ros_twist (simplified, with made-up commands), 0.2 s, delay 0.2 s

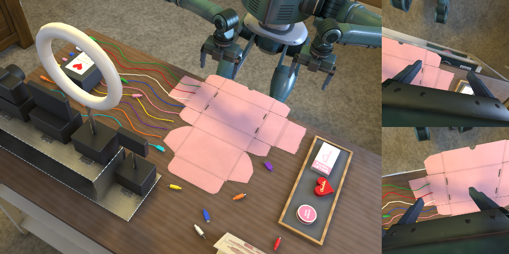R 477 -63 132, 0 0 -100, 0 100 0, 110. L 385 236 146, 0 0 -100, 0 100 0, 110. Base. Camera 1391 208 1007, -57 -22 -79, -43 90 6

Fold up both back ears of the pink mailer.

right_twist: {linear: {x: 0.000, y: 0.000, z: 0.000}, angular: {x: 0.00, y: 0.00, z: 0.00}}
right_gripper: {position: 0.110}
left_twist: {linear: {x: 0.000, y: 0.000, z: 0.000}, angular: {x: 0.00, y: 0.00, z: 0.00}}
left_gripper: {position: 0.110}
cmd_vel: {linear: {x: 0.132, y: 0.068}, angular: {z: -0.02}}
